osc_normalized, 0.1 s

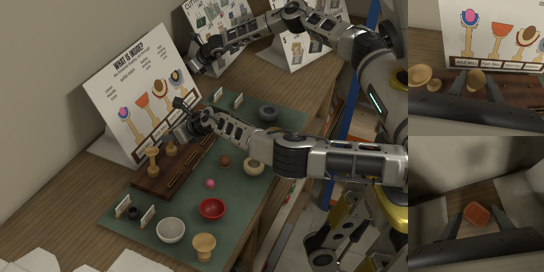R 536 -645 30, 52 -37 -77, -58 -81 0, 69. L 597 -205 107, 57 -51 -64, -67 -74 -1, 43. Base. Camera 576 841 992, -6 -76 -65, -100 7 0

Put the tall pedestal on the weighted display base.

[0.000, 0.000, 0.000, 0.000, 0.000, 0.000, 0.10, 0.000, 0.000, 0.000, 0.000, -0.001, -0.014, -0.05, 0.000, 0.000, 0.000]
